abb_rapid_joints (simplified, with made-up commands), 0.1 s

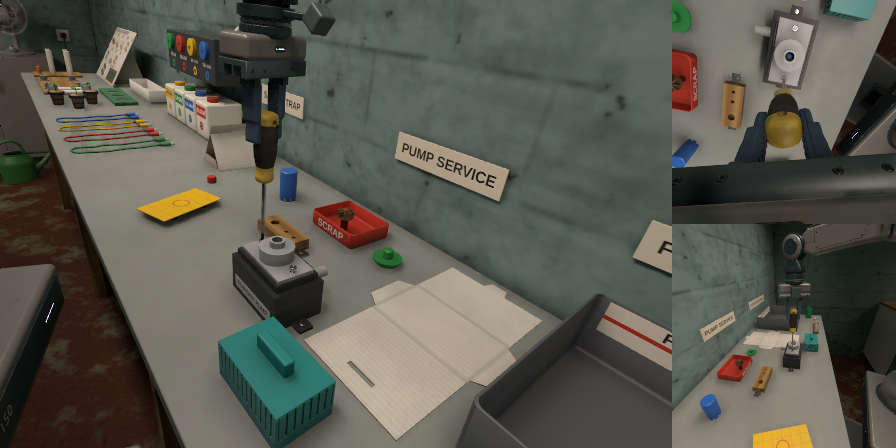R joints -9 9 -4 91 1 80 59, 506 43 261, 0 0 -100, -81 -58 0, 31. Torso joints 408. Base. Camera 403 -480 400, 35 82 -46, 93 -35 10
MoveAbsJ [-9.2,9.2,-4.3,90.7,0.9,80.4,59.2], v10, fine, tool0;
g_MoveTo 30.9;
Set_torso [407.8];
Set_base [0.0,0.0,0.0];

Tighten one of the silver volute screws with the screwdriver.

MoveAbsJ [-11.6,9.2,-6.9,91.0,0.9,80.0,89.1], v150, fine, tool0;
g_MoveTo 21.7;
Set_base [0.1,0.0,0.0];
